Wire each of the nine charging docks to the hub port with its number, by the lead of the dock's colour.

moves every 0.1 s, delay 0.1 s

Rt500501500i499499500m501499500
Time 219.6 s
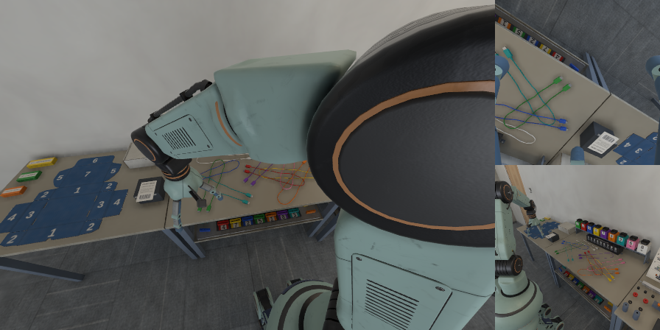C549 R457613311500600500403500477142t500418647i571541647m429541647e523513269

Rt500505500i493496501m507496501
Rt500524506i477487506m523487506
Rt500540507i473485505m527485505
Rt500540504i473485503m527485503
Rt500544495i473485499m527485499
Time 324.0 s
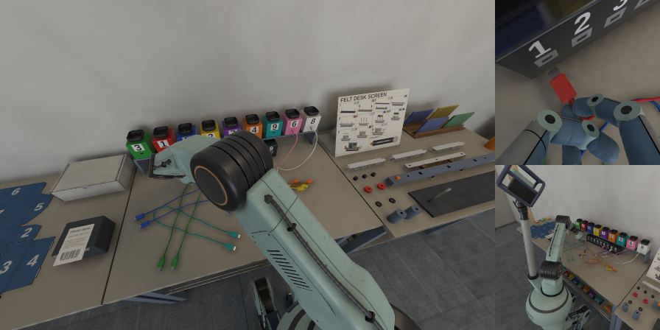C549 R444648367518583553568528432014t500528602i500503640m487498645e492550292

R500499500
hold
hold
R501500503496500509500
R503500505492499517500
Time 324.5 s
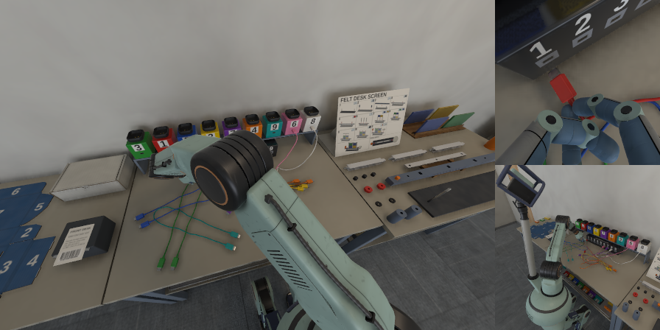C549 R444648367518583553568529433013t500528602i500503640m487498645e493550292

R505499506491499520500
R503499506491499519500
R501499504494500512500
hold
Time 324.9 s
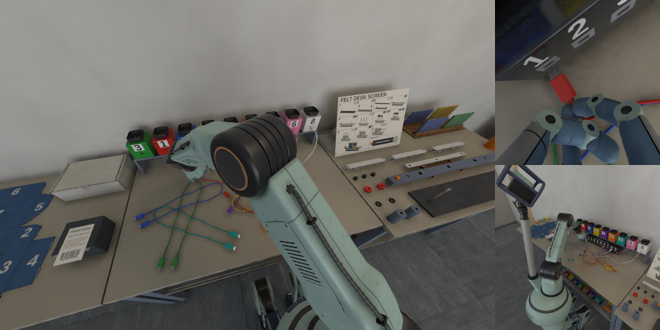C549 R444648369494590543560538429014t500528602i500503640m487498645e502544294

hold
R500501500
hold
hold
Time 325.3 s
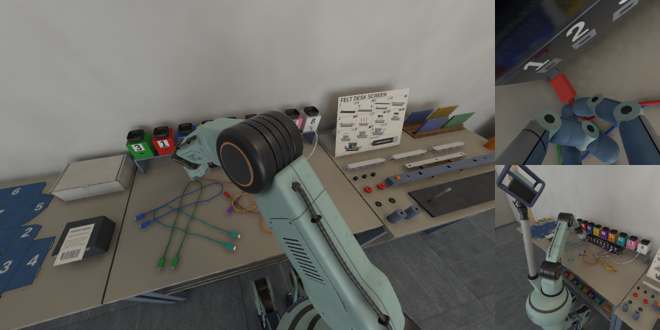C549 R444648370491591542558539428014t500528602i500503640m487498645e503543295

hold
R500499501498500505500
R501499502496499508500
R501499503497499506500
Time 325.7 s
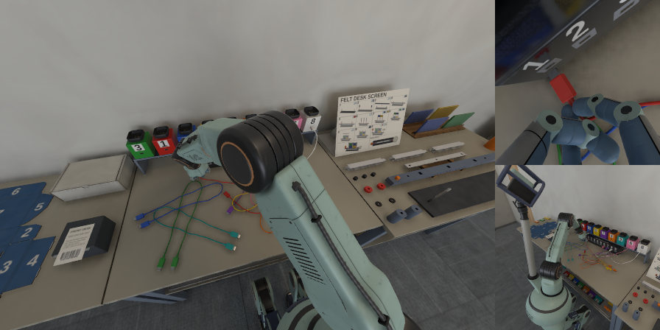C549 R444648370489591540557539428014t500528602i500503640m487498645e504543295

R500499504499500503500
R498499504
R498500504
R499500505
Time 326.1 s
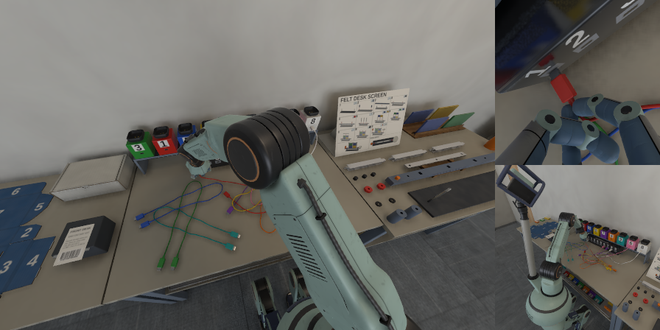C549 R444648371483591538555541427014t500528602i500503640m487498645e505543296

R499500506
R499500507
R498500508
R498500509
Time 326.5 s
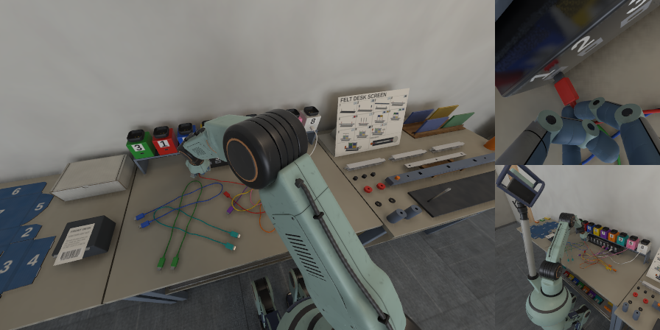C549 R444647373483591538556541427018t500528602i497507640m485499646e505544297

R499500508
R499499506i506491503
R499499505
R499500505i506491501
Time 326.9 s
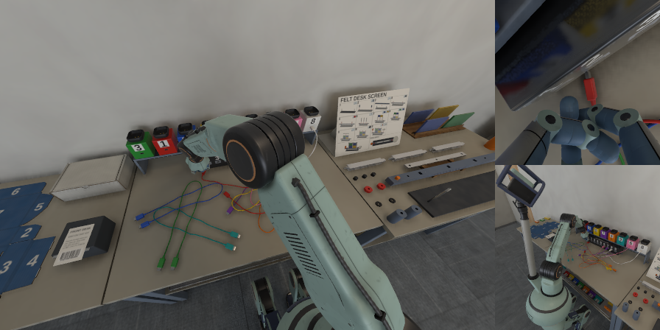C549 R443647376483591538555541427017t500528602i492508637m503490635e505546298

R499500505
R499500503
R499499501
hold
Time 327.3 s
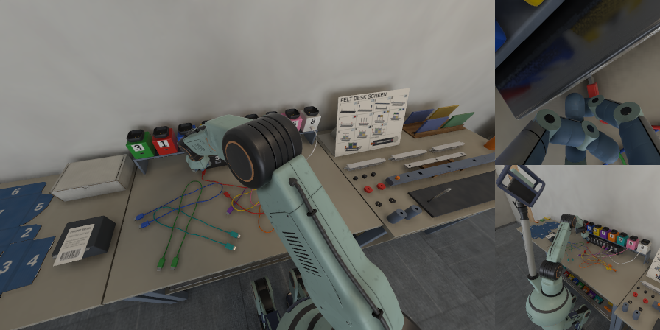C549 R443647378483591538555541427014t500528602i500505641m509492632e504547299

hold
Ri512502506m491508509
Ri515504505m482513512
Rm482513512
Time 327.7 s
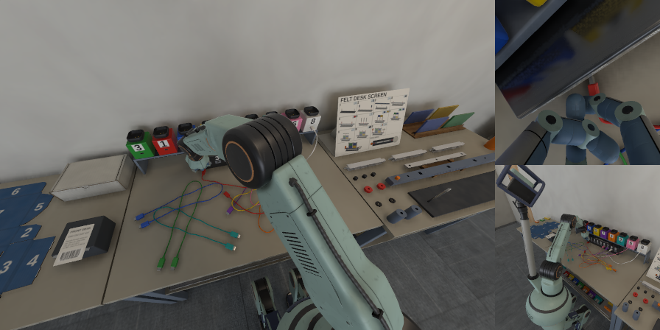C549 R442647378483591538555541427014t500528602i506507645m505495636e504547299

Ri506501501m483511508
Rm490506504
hold
hold
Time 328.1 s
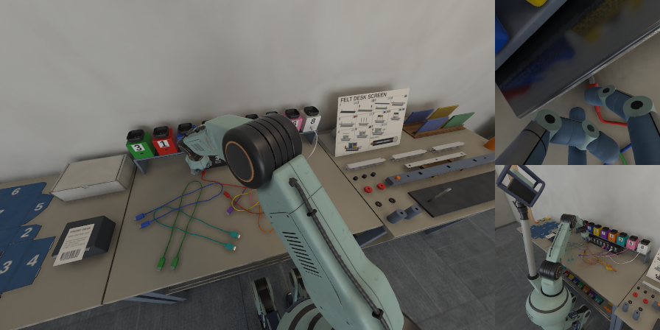C549 R442647378483591538555541427024t500528602i514509647m486508646e504547299

hold
hold
R502500493499513501500
R504500486499526502500
R504500484499531503500
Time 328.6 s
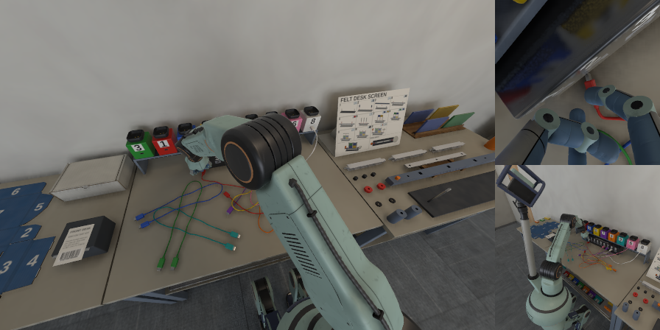C549 R443647376487591539545541420025t500528602i515509647m485508647e504546298

R503501485499532504500
R502500485499531504500
R500499485499528503500
R500499490500517502500
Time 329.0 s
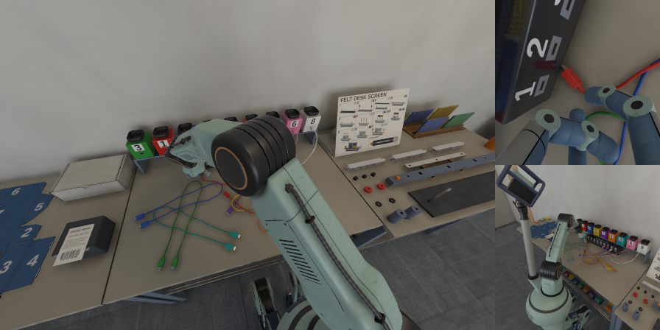C549 R445647369501591541502541409025t500528602i515509647m485508647e501545295

R500500497500506501500
hold
hold
R500504509501502499500
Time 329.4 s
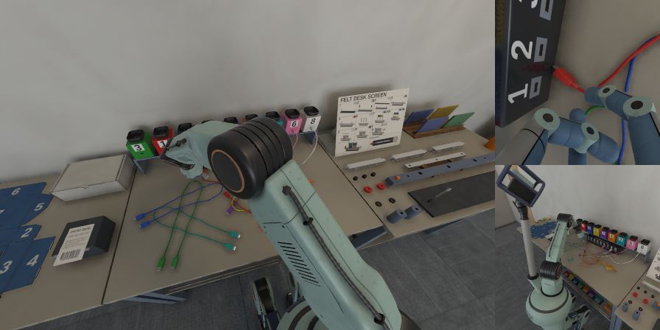C549 R445647368503591541493541409025t500528602i515509647m485508647e499545294

R501508519503505499500
R501511523503506500500
R500510522503505500500
R499510512
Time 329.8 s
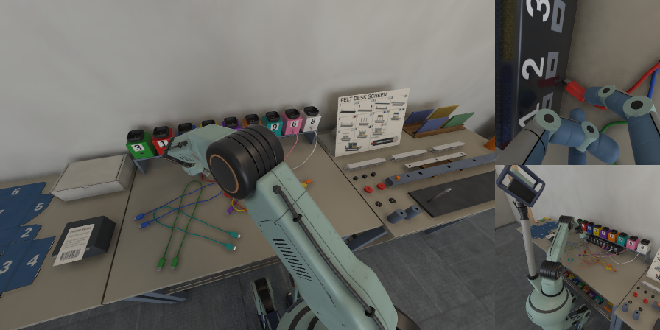C549 R445650375507590543487544411025t500528602i515509647m485508647e498551297

R497510503501501500500
R495506498
R494502496
R492500496
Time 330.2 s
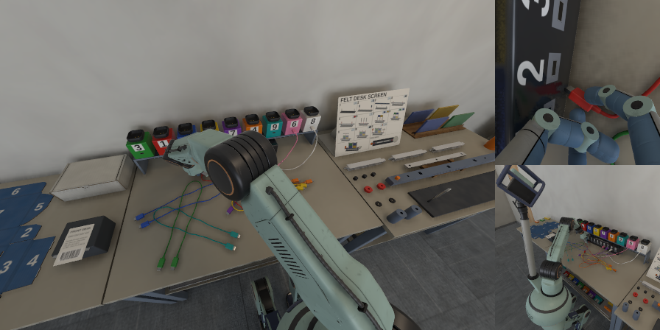C549 R444653377508589544485545412025t500528602i515509647m485508647e496555299

R492500496
R492500496
R493499496
R496494494
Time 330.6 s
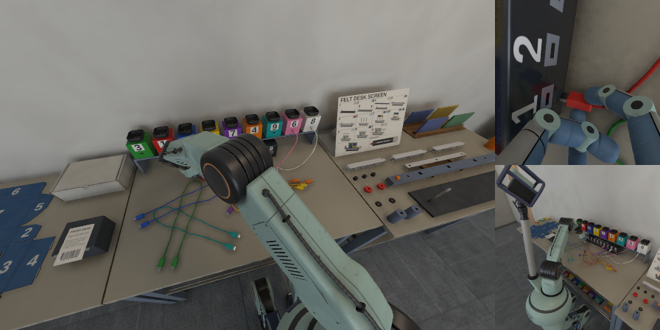C549 R440653375508589544485545412026t500528602i515508647m485508647e494556298

R499488490500499500500
R504485484498494500500
R508486480495490500500
R506491486496493501500
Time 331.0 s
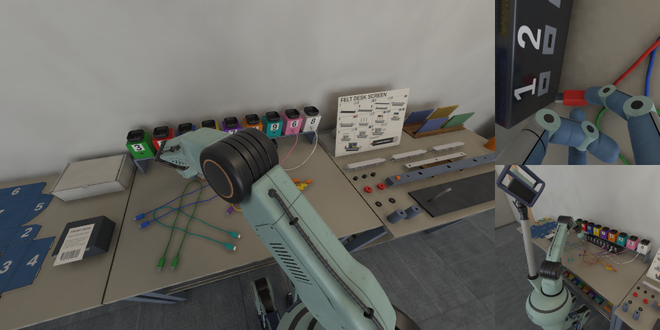C549 R441648370505590543491543410026t500528602i515509647m485508647e495551295

R502497495
hold
R500500500
hold
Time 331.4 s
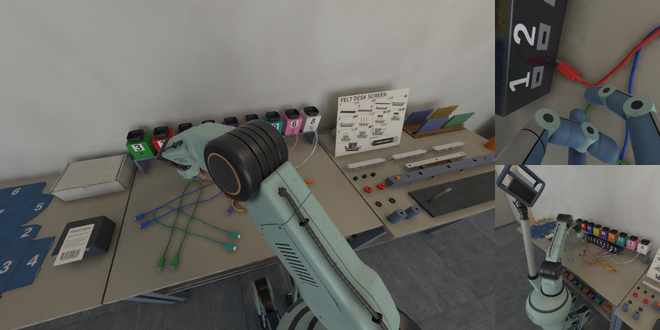C549 R442647367503591541494541409026t500528602i515509647m485508647e498547294

R501501501
R504506509505501499500
R506511515509502499500
R505514512506502500500
R502514507
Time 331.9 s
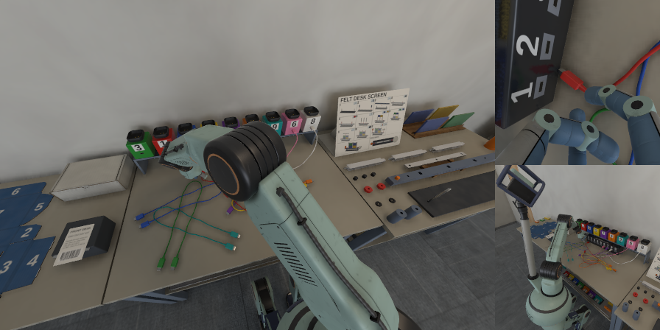C549 R443649371504588547493547412026t500528602i515509647m485508647e497548295

R501511503501500500500
R500508501
hold
R500501500
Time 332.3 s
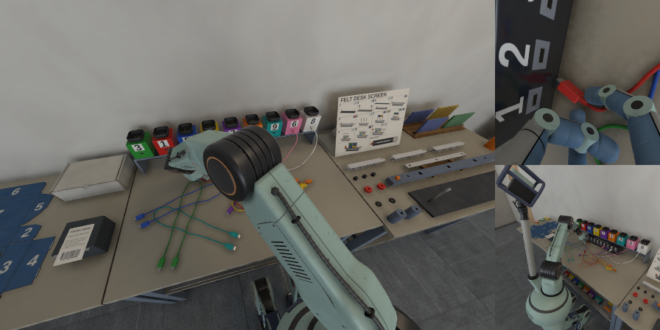C549 R444654373504587548492549413026t500528602i515509647m485508647e496551296

hold
hold
Ri492495500m508496500
Ri483490492m517490492
Rm516491491
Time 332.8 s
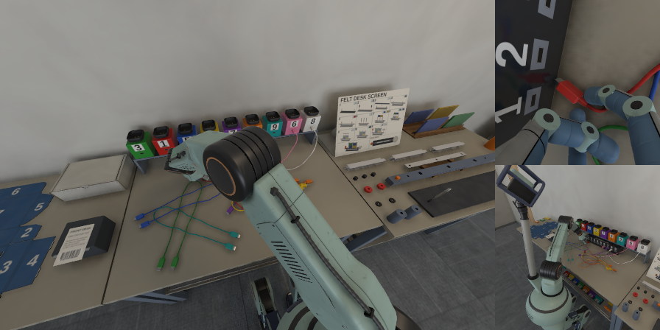C549 R444654373504587549492549413024t500528602i514508647m486508647e496551296

Ri487493490m513493490
Ri482493486m518493486
hold
Ri482495488m518496488
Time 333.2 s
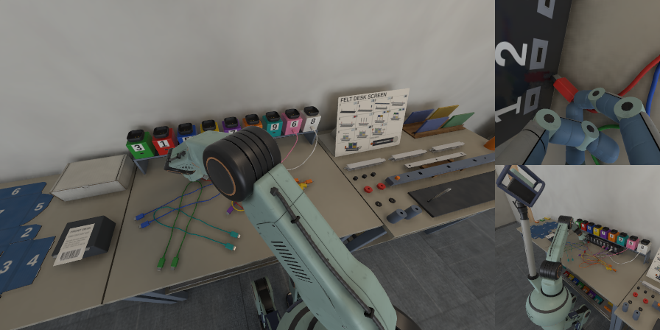C549 R444654372504587548492549413012t500528602i507500643m493500643e496551296

hold
hold
hold
R505483493500499497500
R510468485500497492500
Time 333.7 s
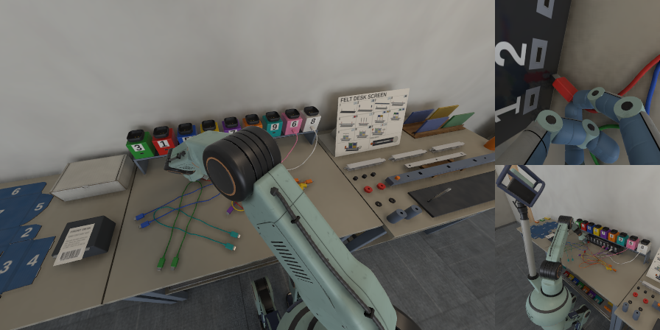C549 R444654372505587548493549413012t500528602i507499643m493499643e497549295

R510468486500493481500
R508476492499490470500
R506483496500489465500
R506486497502488464500
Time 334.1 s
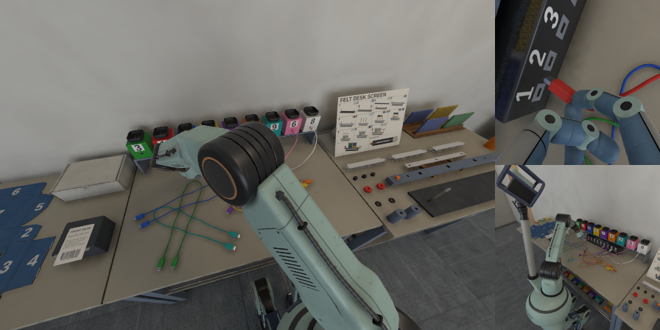C549 R448642367523584549514547413012t500528602i507499643m493499643e495547292

R506487497505488463500
R506489497506488464500
R507491498507488464500
R509491499509488464500
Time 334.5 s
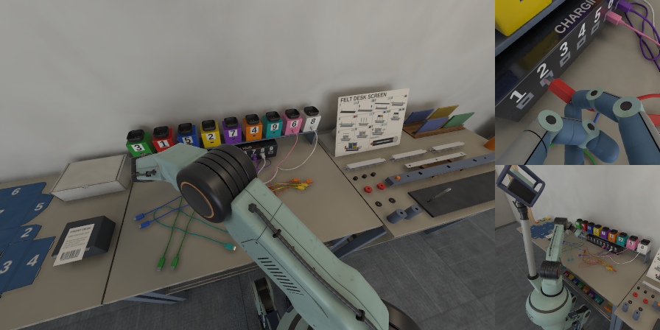C549 R452635366552561560551534421012t500528602i506499643m493498642e485557289

R510491499511488465500
R511491499512488466500
R512491499514488467500
R513491500515488468500
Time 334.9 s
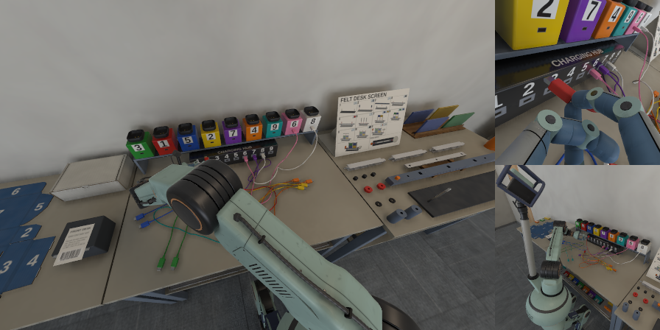C549 R457629366562521576575511435012t500528602i506499643m493498642e480564288

R515489500515488470500
R515490501512491477500
R505501501503497496500
R493513501492504515500
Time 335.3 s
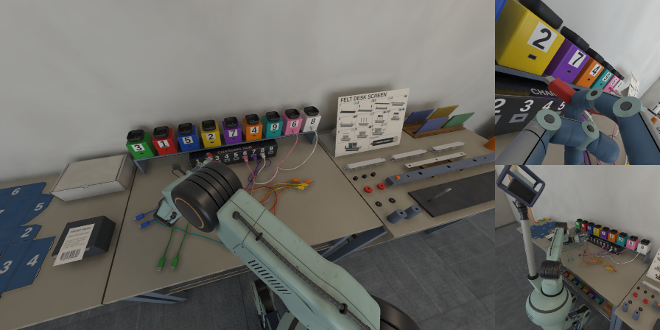C549 R462623367549481585585488449012t500528602i506499642m493498642e480567291

R488517501486508525500
R490515501485509529500
R492513501486509530500
R493513502487508531500
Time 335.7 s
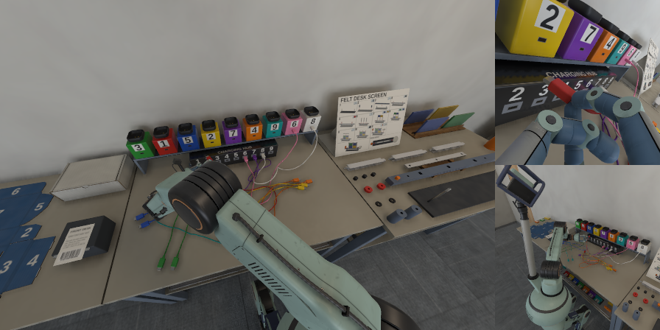C549 R459630367558511581581506441012t500528602i506499642m493498642e480565289

R494514502488508532500
R495513502489508532500
R496515502489508532500
R497518502490508530500
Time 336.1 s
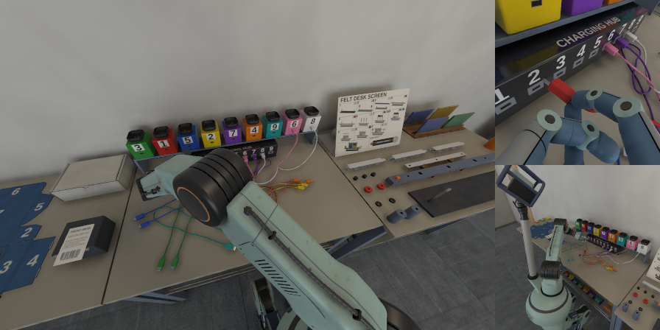C549 R456638367552551569564530429012t500528602i506499642m493498642e485557289

R497522502493507525500
R497526501495505519500
R498524500497502510500
R500520500
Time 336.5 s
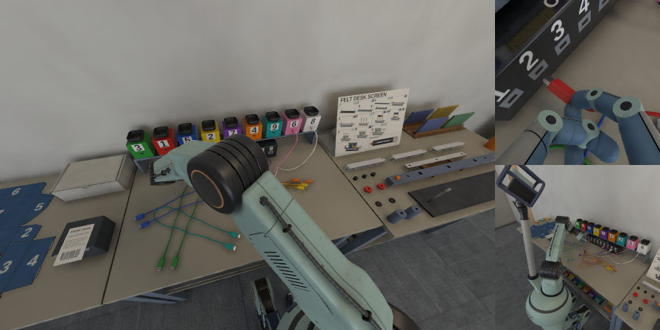C549 R454648368535574558543542420012t500528602i506499642m493498642e491552292

R499511500500500501500
hold
hold
hold
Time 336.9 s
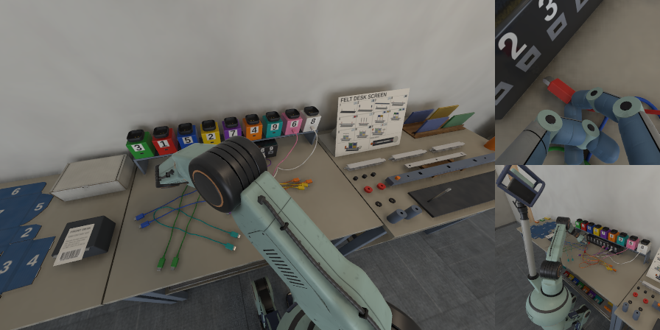C549 R454653368533575557541543420012t500528602i506499642m493498642e491554293

hold
hold
hold
hold
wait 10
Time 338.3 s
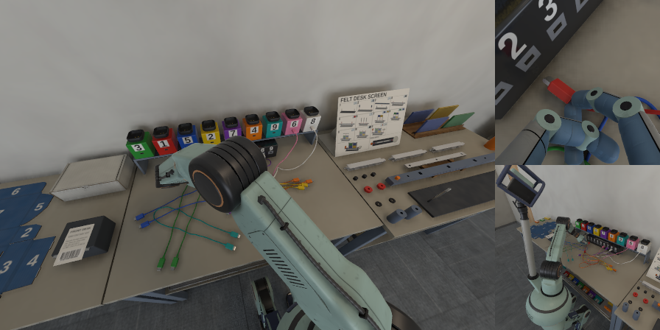C549 R454653368533575557541543420012t500528602i506498642m493498642e491554293

hold
hold
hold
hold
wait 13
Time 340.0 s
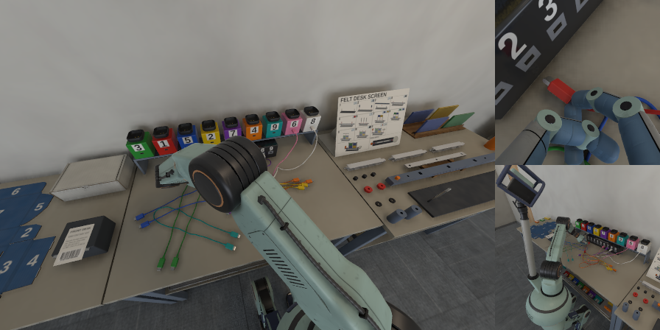C549 R454653368533575557541543420012t500528602i506498642m493498642e491554293

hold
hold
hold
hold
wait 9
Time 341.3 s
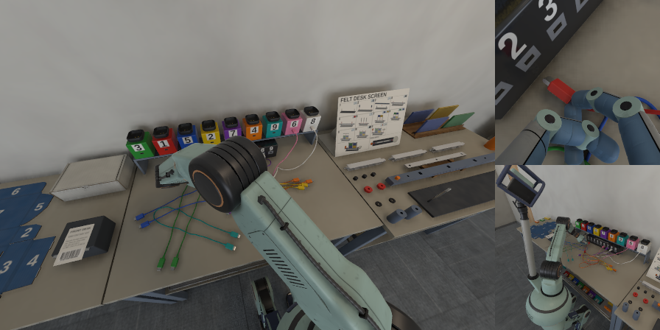C549 R454653368533575557541543420012t500528602i506498642m493498642e491554293

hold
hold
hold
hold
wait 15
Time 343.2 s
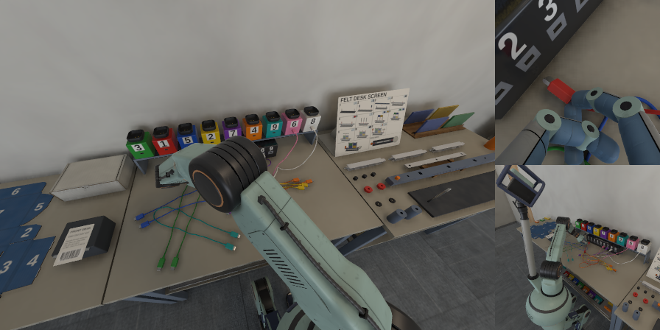C549 R454653368533575557541543420012t500528602i506498642m493498642e491554293

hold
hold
Ri503503501m497503501
Ri512507500m488507500
Ri511506499m489506499
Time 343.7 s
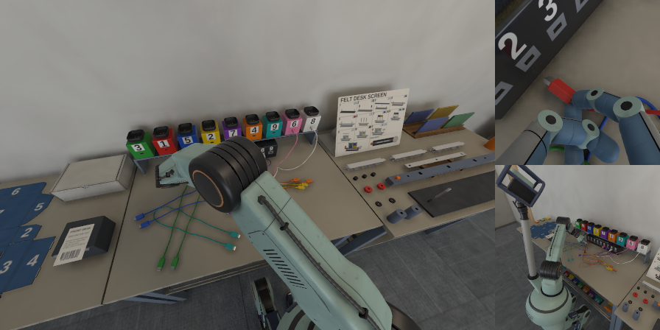C549 R454653368533575557541543420013t500528602i507500643m492500643e491554293

Ri513508501m487508501
Ri507507504m493507504
Ri502505504m498505504
Rm502504504
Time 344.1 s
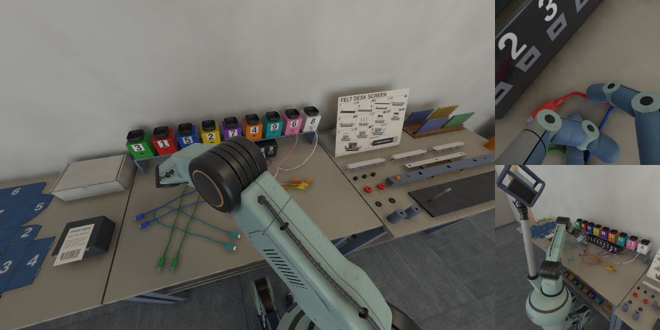C549 R454653368533575557541543420032t500528602i521509645m479508644e491554293

Ri498500501m504505503
Rm505505503
hold
Rm500502500
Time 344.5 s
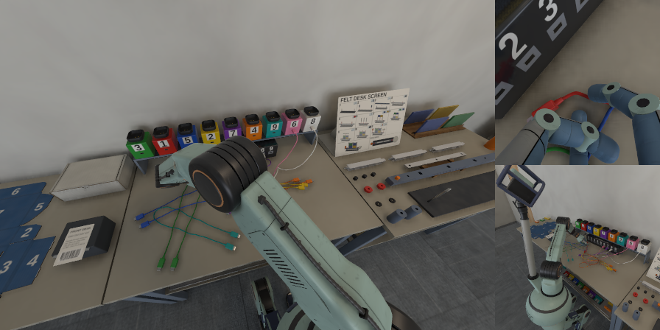C549 R454653368533575557541543420030t500528602i519510646m485512648e491554293

Rm496499498
R500499500500498500500m491497497
R498494499499490500500m490496496
R496489498498480501500m496498498
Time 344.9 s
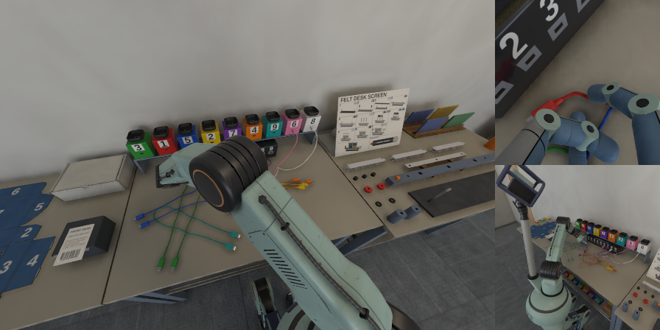C549 R454653368531575558544543421031t500528602i519510646m480510646e491554293

R497489499497473502500m502501501
R499492499497469502500i500501500m504502502
R501495499496468502500m504501502
R502495499496469503500
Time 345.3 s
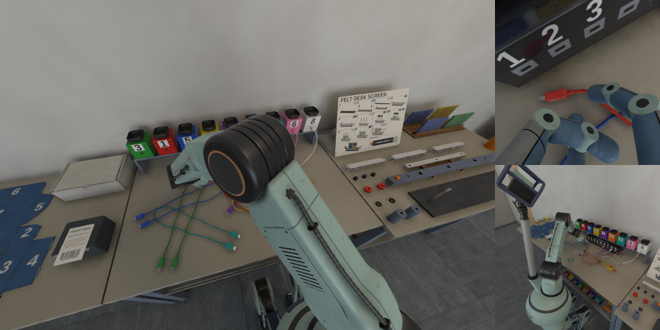C549 R452649367501579562574541447032t500528602i519510646m480510646e502540291

R503495500497470503500
R503496501498471503500m501500500
R504497502498471504500
R506499503498471504500
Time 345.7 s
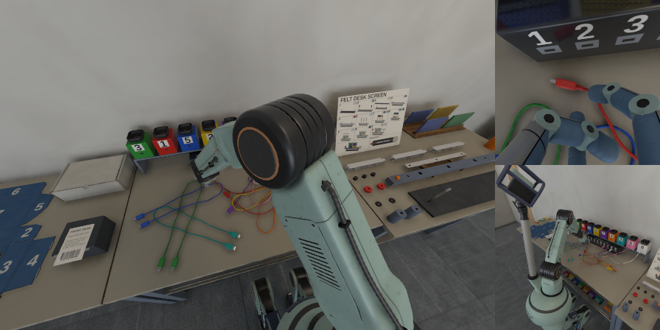C549 R452647367475580555588543478031t500528602i519510646m482510647e510535291

R508501503498472503500
R508501504499474504500
R505500503499484503500
hold
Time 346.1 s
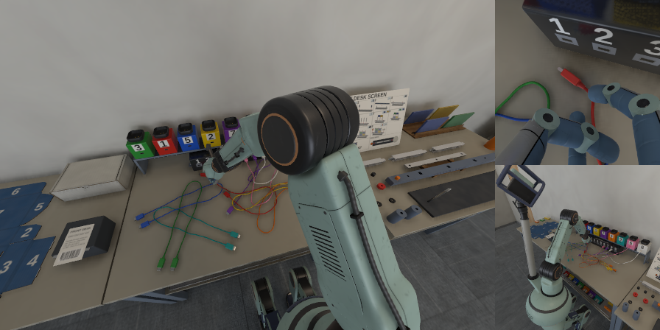C549 R454647368452579539588547512031t500528602i519510646m482510647e518534295

hold
hold
Ri496498500m506497500
hold
hold
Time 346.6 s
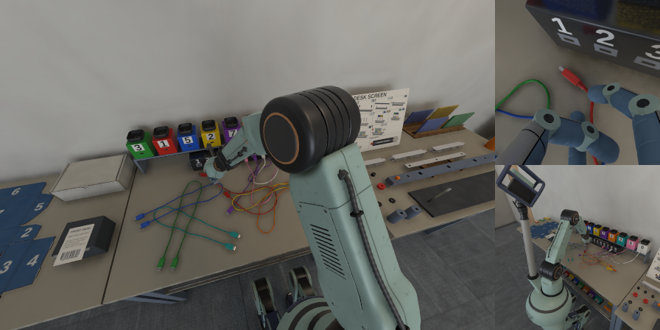C549 R454647368452579537587547514030t500528602i518510646m483510647e519534296

hold
hold
hold
hold
